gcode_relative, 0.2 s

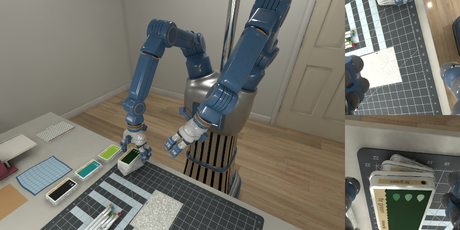R 570 -178 54, 17 2 -99, -5 100 1, 96, tips 0 -60 116, 15 59 117, -15 59 117. L 572 59 207, 14 -46 -87, -95 19 -25, 84, tips 0 54 116, 15 -52 118, -15 -52 118. Camera 1020 294 638, -73 -44 -53, -52 85 0

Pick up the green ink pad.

T1 G91 G1 X0.0 Y0.0 Z0.0 A0.0 B0.0 C0.0 S91.0
T1 M100 (thumb) 0.0 3.2 0.0
T1 M100 (index) 0.0 -4.0 0.1
T1 M100 (middle) 0.0 -4.0 0.1
T2 G91 G1 X0.0 Y0.0 Z0.0 A0.0 B0.0 C0.0 S84.3
